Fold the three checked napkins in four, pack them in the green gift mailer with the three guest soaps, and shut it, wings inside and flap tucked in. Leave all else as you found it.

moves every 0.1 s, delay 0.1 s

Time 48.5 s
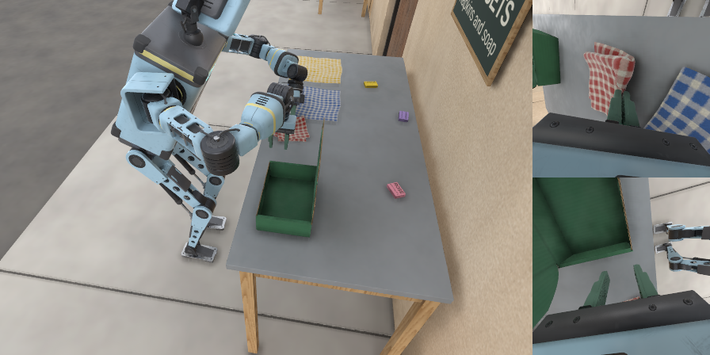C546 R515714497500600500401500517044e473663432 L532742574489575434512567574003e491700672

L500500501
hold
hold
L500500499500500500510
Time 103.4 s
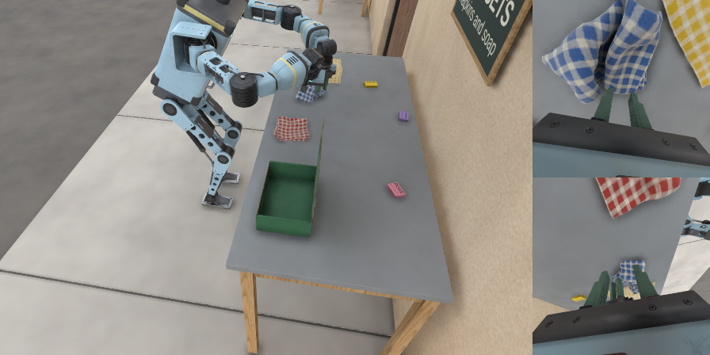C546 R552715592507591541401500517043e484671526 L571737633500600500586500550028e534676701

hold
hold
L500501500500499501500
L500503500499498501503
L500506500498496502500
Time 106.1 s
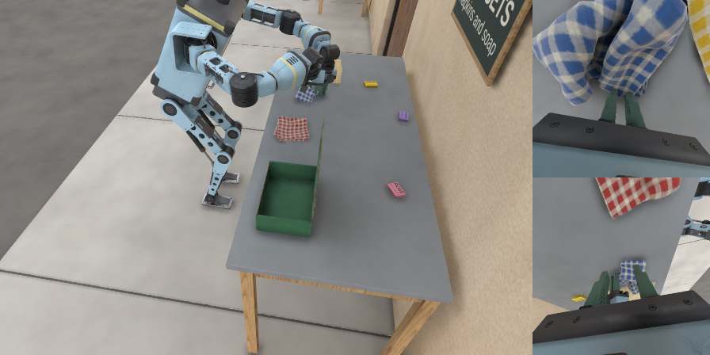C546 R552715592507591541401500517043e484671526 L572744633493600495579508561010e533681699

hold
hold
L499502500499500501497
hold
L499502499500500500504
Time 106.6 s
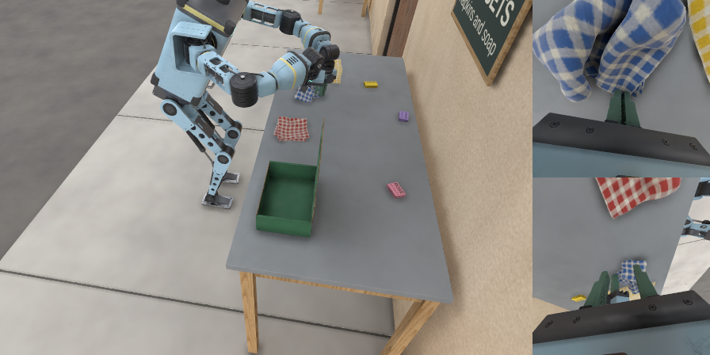C546 R552715592507591541401500517043e484671526 L572744633493600495579509561003e533681700

hold
L499502500500500500495
L500502500
hold
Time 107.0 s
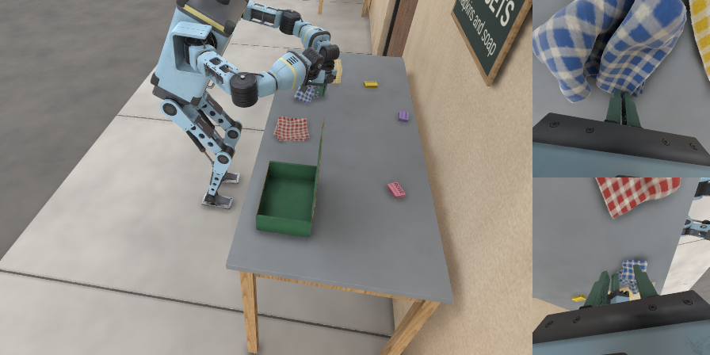C546 R552715592507591541401500517043e484671526 L571744633493600495579508561004e533681700

hold
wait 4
L500499500
L500496500
L500494500
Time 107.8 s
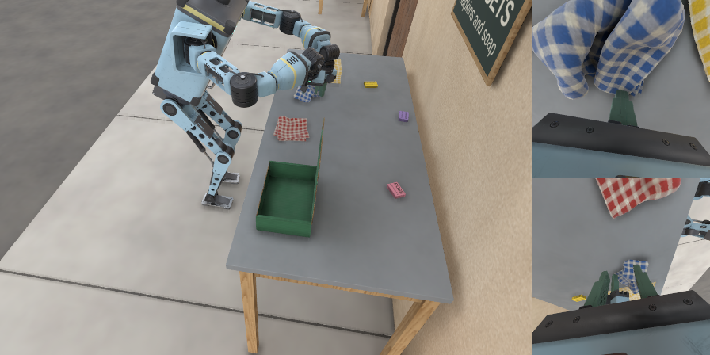C546 R552715592507591541401500517043e484671526 L572744633493600495579509561000e533681700

L499493500500500500514
L499492500501500499500
L498492499501500498526
L496492498501500498500
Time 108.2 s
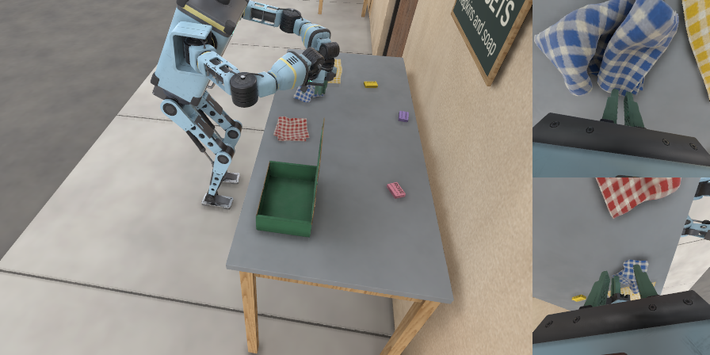C546 R552715592507591541401500517043e484671526 L571741632494600496579507561019e533680700

L494492497502500498512
L492491496502500498500
L490490495502500498512e501490500
L489490495502500498500
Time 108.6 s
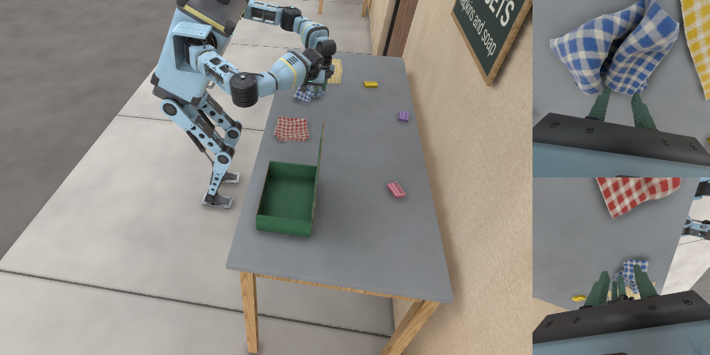C546 R552715592507591541401500517043e484671526 L568737631497600498579503561045e534677701

L488490494501500498500
L492494496
hold
hold
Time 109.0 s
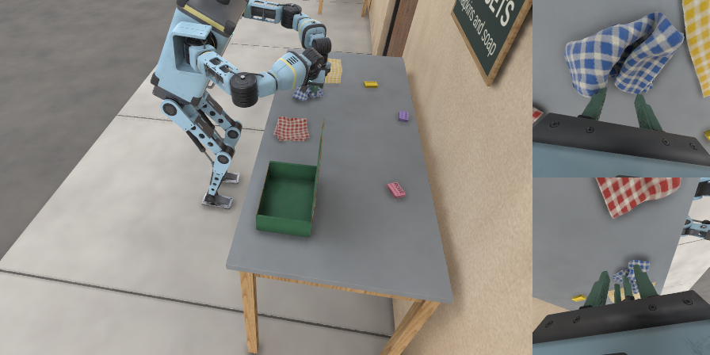C546 R552715592507591541401500517043e484671526 L564734629500600500579500561050e534674701

hold
hold
hold
hold
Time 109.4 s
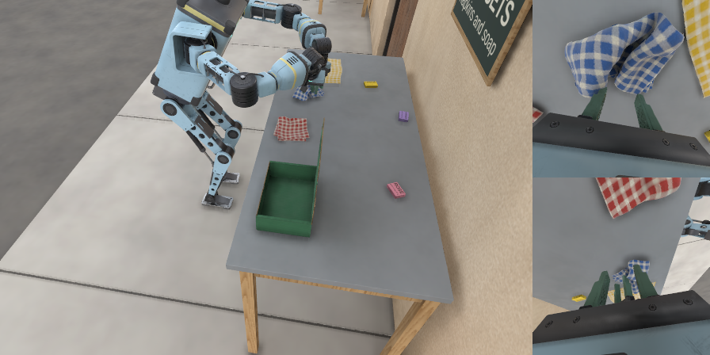C546 R552715592507591541401500517043e484671526 L564734629500600500579500561050e534674701

L500501500
L500502501500500500493
L500505501
L500507501500500500496
L501509501
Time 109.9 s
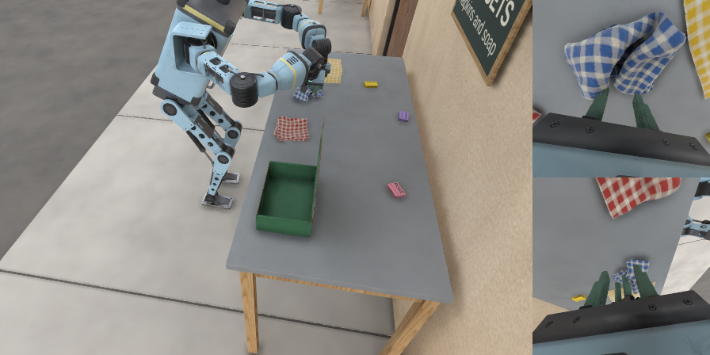C546 R552715592507591541401500517043e484671525 L564735629500600500579500561040e534675701

L501511501
L500513500
L499513500
L499512500
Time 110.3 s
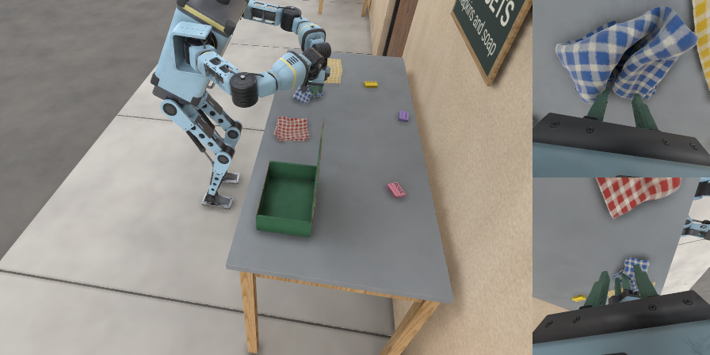C546 R552715592507591541401500517043e484671526 L564740630500600500579500561041e534678701

L500511500
L500509500
L500506500
hold
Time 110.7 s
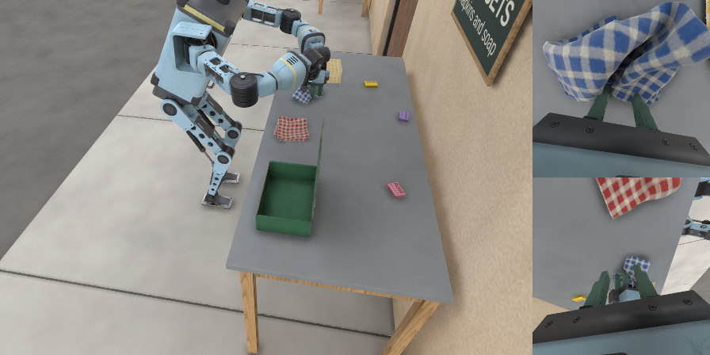C546 R552715592507591541401500517043e484671526 L564744630500600500579500561040e533680700

hold
hold
L500502500500500500492
hold
L500501500
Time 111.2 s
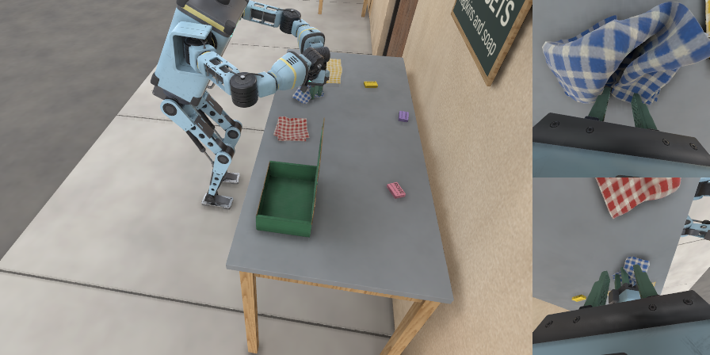C546 R552715592507591541401500517043e484671526 L564744630500600500579500561033e533680700

hold
L500501500500500501493
hold
hold
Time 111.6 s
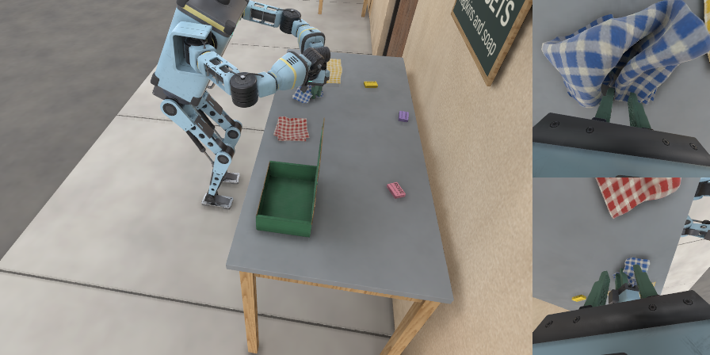C546 R552715592507591541401500517043e484671526 L564744630500600500579500561026e533680700

hold
L499501499500500500493
hold
hold
hold
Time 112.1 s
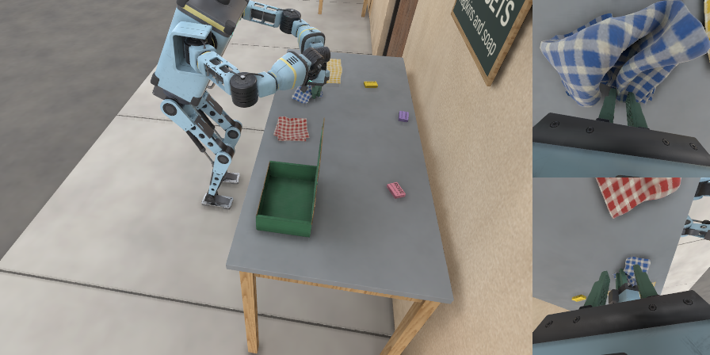C546 R552715592507591541401500517043e484671526 L564744630500600500579500561019e533680700

L500501500499500500493
hold
hold
hold
L500502500500500500496
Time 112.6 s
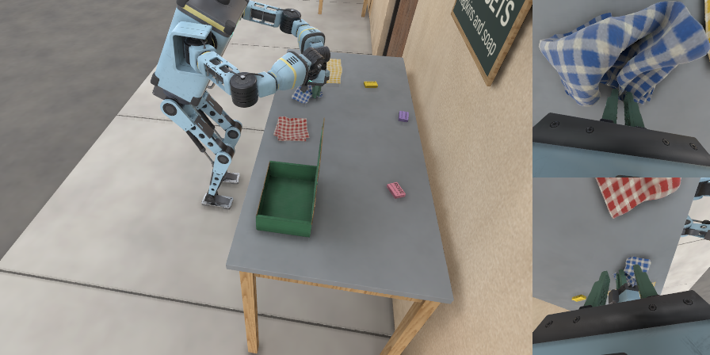C546 R552715592507591541401500517043e484671526 L564744630500600500579500561012e533680700

hold
hold
hold
L499502499500500501495
L499502499500500501495
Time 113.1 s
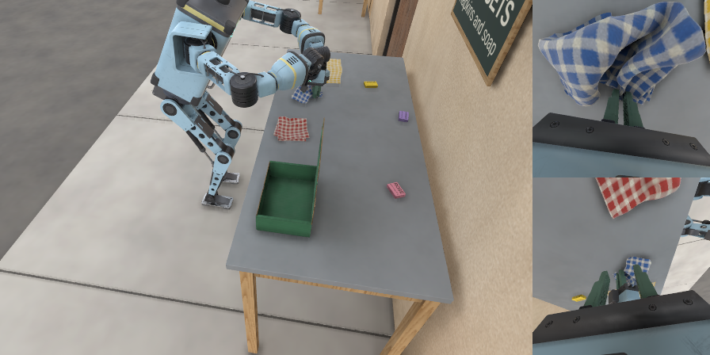C546 R552715592507591541401500517043e484671526 L564744630500600500579500561010e533680700

L500502500
hold
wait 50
R500500500501500500500 L499500501
L499496501500501499500
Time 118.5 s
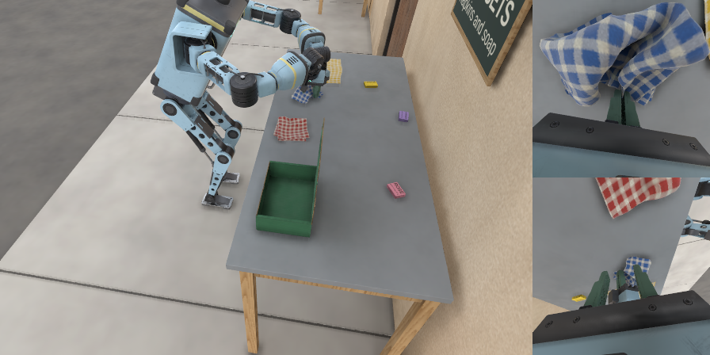C546 R552715592507591541401500517043e484671526 L564744630500600500579500561003e533680700

R499500499502500500500 L499489503
R498499499502500499500 L498482504500502499500e503487509
R498499499503500499500 L497477505500503499500e503484511
R498499499503500499500 L497474505500503498500e503484511
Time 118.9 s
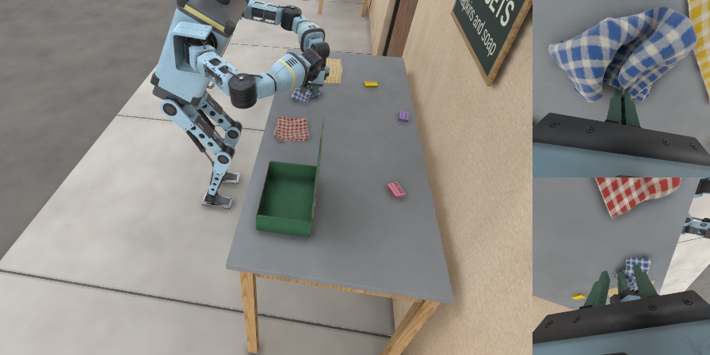C546 R551715592508589544401500517043e483672525 L563739631502600500581499559003e534677703

R498499498503500500500 L497473505500502498500
R498499498504500500500 L497473505500502499500
R498498498504500499500 L498472505499502499500
R498499499503500499500 L498473504499503498500
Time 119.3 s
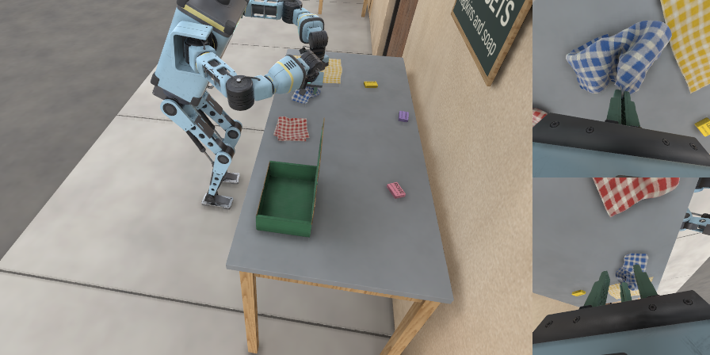C546 R550715591508587549401500517043e481673523 L562726634504600499583497556003e535671707

R498499499503500499500 L499471503500503498500
R498499498504500500500 L499471503500503499500
R498498498504500500500 L499471501500503499500e499482504
R498499499503500499500 L500472501500503498500e499482502
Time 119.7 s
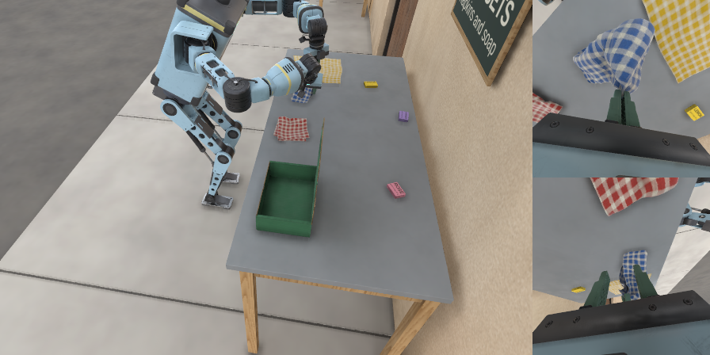C546 R549714590509584554401500517043e478674522 L561714635507600498585495552003e536665710

R498499499503500499500 L501470501501504496500e498482502
R498499498503500500500 L502470500501505494500e498482501
R498498498504500499500e495499497 L502469499501506494500e498481501
R498499498504500499500 L502469500501506494500
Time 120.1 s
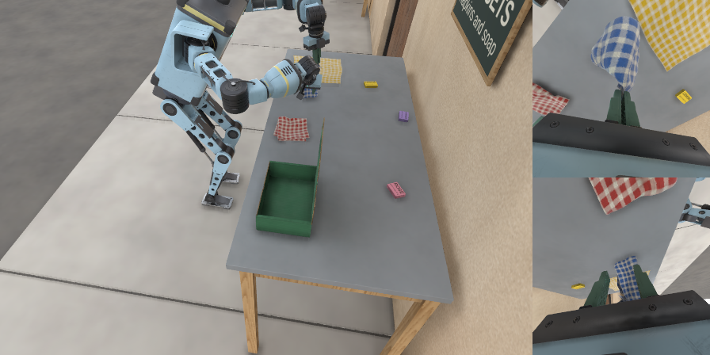C546 R548714590510581558401500517043e476674520 L562701635514599499588488546003e535656711

R498498498503500499500 L502467499500506493500
R498500499503500500500 L502469500500506493500
R498498499504500500500 L502467500501506494500
R498498498504500499500 L502467500501506494500
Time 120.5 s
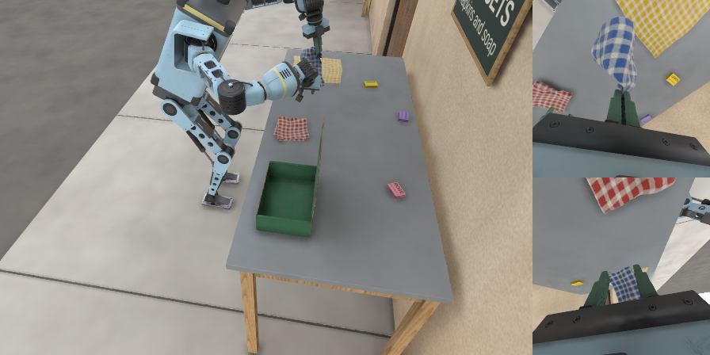C546 R548713589511578562401500517043e474675519 L563686635524597497590479538003e534648711

R498499498503500499500 L503467499501507493500e494480501
R498499498503500500500 L503466499500507493500e494480500
R498498499503500500500 L503465499500506494500e493480500
R498498499504500499500 L503466499501506493500e493482499
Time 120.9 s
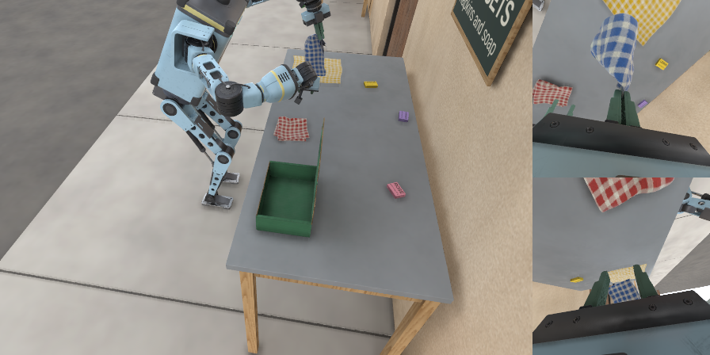C546 R547712588511574566401500517043e472676518 L564671635533594495591470528003e531640711

R498499498503500499500 L503469499501506494500e494486499
R498499498502500500500 L503473499500505495500e495488499
R499499499502500500500 L502480500500503496500
L501489500501502498500
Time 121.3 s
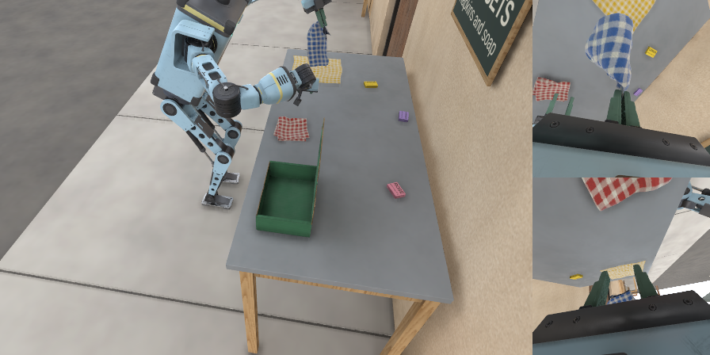C546 R546711588512571569401500517043e470676517 L565658635540591493590462521003e528633711

R500500500 L501495500500501499500
hold
hold
hold
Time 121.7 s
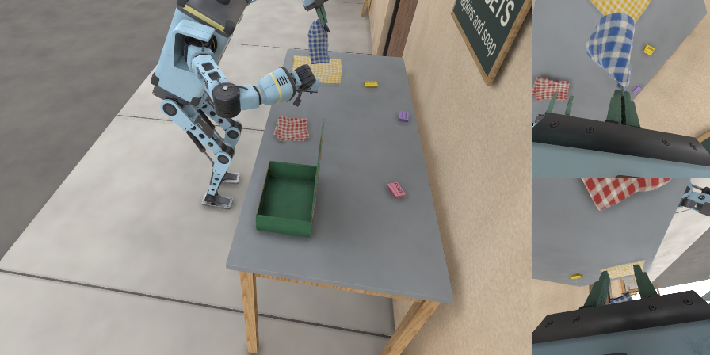C546 R546712587512571569401500517043e469676517 L565656635541591493590461520003e528632711

hold
hold
hold
hold
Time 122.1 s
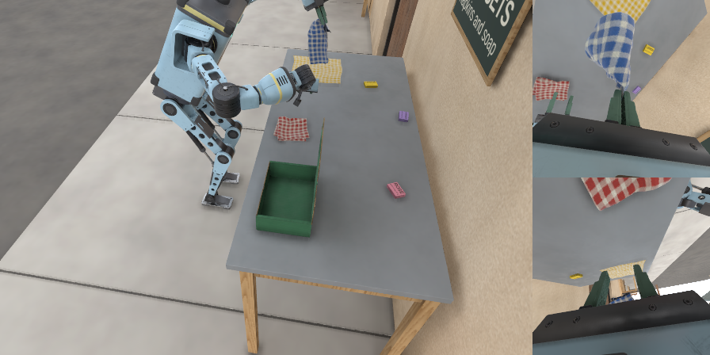C546 R546712588512571569401500517043e469676517 L565656635541591493590461520003e528632711

hold
hold
hold
hold
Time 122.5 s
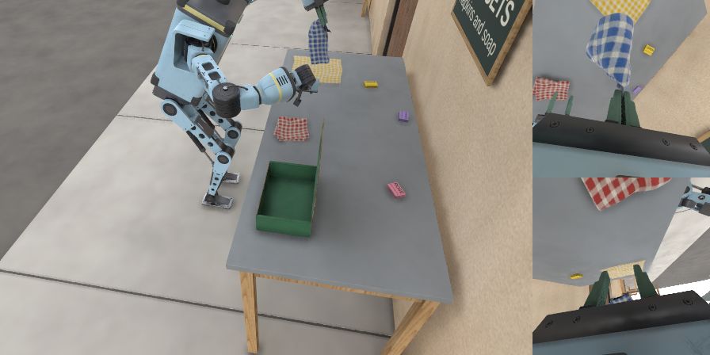C546 R546712588512571569401500517043e469676517 L565656635541591493590461520003e528632711

hold
hold
hold
hold
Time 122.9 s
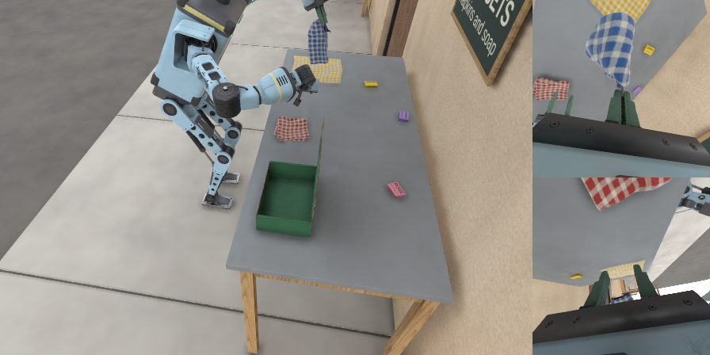C546 R546712588512571569401500517043e469676517 L565656635541591493590461520003e528632711

R501497502502500499503
R502492504505500499505
R503485507509500499500
R505479510512500498503
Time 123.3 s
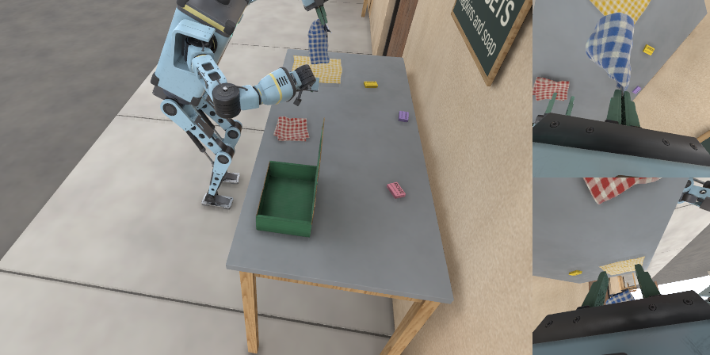C546 R546709589512567573401500517048e469677517 L565656635541591493590461520003e528632711

R506474512515500497500
R507471514517500497503
R507469515518500497500e503505502
R507469515518500497503e504505503
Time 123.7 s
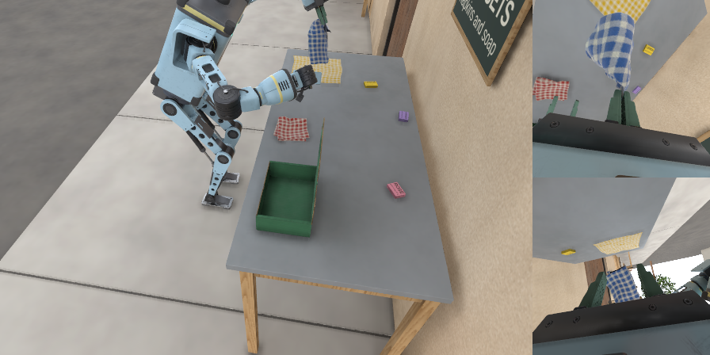C546 R549697595515548587401500517054e470679517 L565656635541591493590461520003e528632711

R507468514518500496500e505508504
R507469513518500496500
R506473512516500497500
R505476510514500498503e507517508
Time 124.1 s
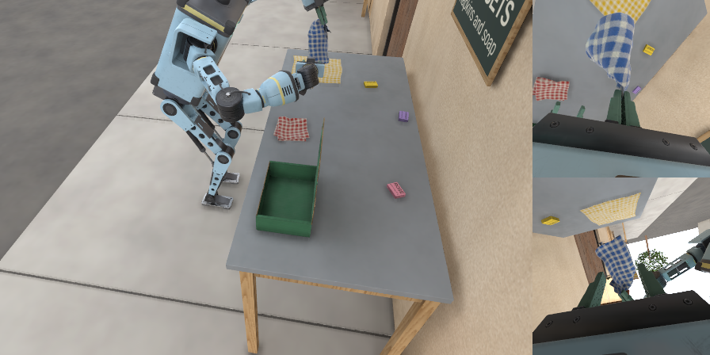C546 R552684601516522596401500517057e472683519 L565656635541591493590461520003e528632711

R503483507510500499500e505517507
R502490504506500499500e503511505
hold
hold
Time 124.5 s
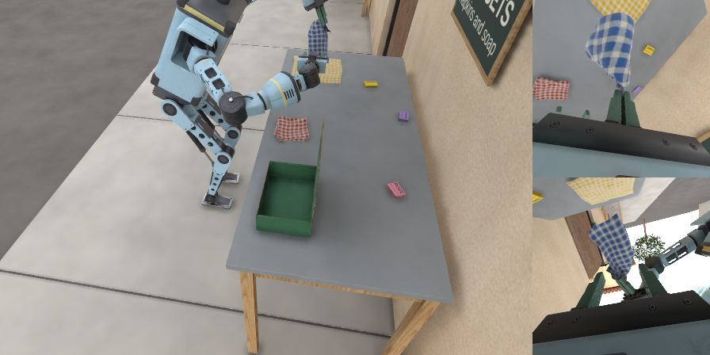C546 R553677604517509598401500517060e474689522 L565656635542591493590461520003e528632711

hold
hold
R499501498499500500500 L500504504
R498503496497500500497e498502499 L500509508501500501500
R495507493494500501500 L500516515501500502500
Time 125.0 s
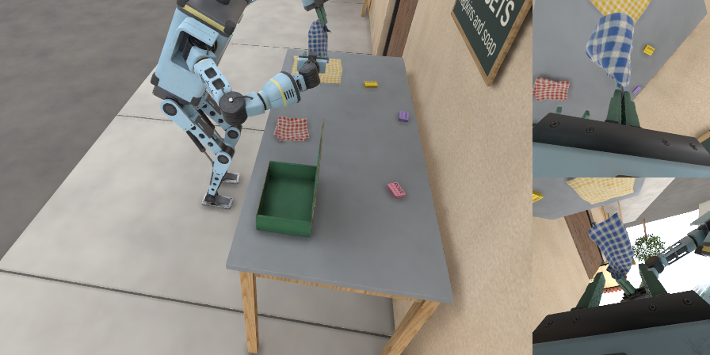C546 R553677603517510598401500517060e474689522 L565657635542591493590461520003e528632711

R493510489492500502500 L500522521500500502500
R492511485490500502500 L499527524500500503500
R491513484488500502497 L498531524501500504500e504514526
R491513484487500502500 L498532522501500504500
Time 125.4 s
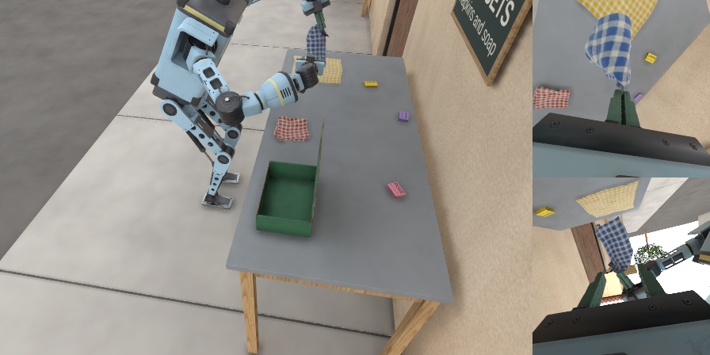C546 R551681598517521596401500517057e471687520 L565666644538592493591463519003e530638720

R491513484487500502500 L498530519501500503500
R491513484488500502500 L498529516501500504500
R491512484488500502495 L498527513500500504500
R492512485488500503500 L498527510501500504500
